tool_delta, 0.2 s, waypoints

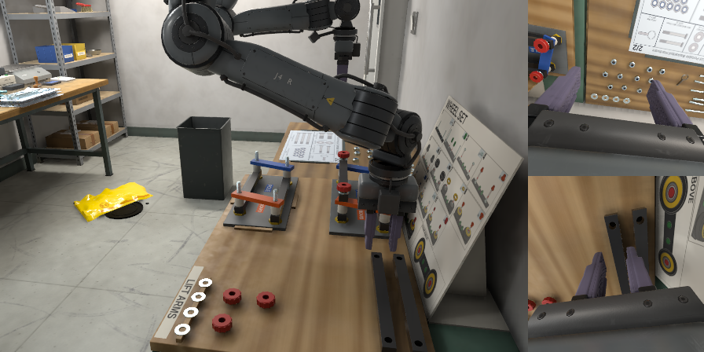R 207 399 652, 0 100 0, 99 0 -17, 31. L 227 217 1239, 0 100 0, 19 0 98, 94. Base. Camera 1267, 0 38 92, 100 1 0

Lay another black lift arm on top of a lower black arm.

R486500504500499500497 L500500500 B500500500
